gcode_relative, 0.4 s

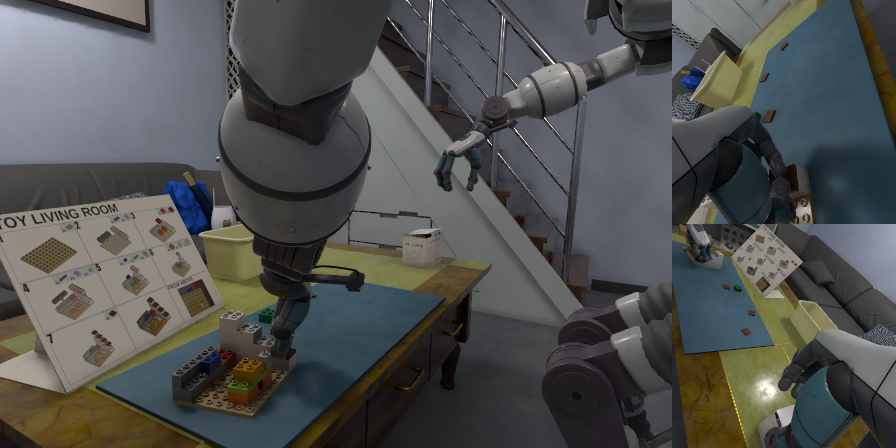R 542 -459 276, 0 0 -100, 70 71 0, 50, tips 22 23 153, 30 93 155, 6 93 154. L 564 345 39, 20 13 -97, -56 83 -1, 0, tips 24 -46 132, 28 -69 133, 9 -55 93. Camera 105 865 369, 55 -82 -16, -83 -56 1

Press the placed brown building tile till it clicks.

T1 G91 G1 X-0.1 Y-0.1 Z0.0 A0.0 B0.0 C0.0 S49.6
T2 G91 G1 X-0.1 Y-0.3 Z-8.5
T2 M100 (thumb) 0.4 -2.1 -1.1
T2 M100 (index) 0.2 1.9 -0.8
T2 M100 (middle) 0.0 0.5 -5.8
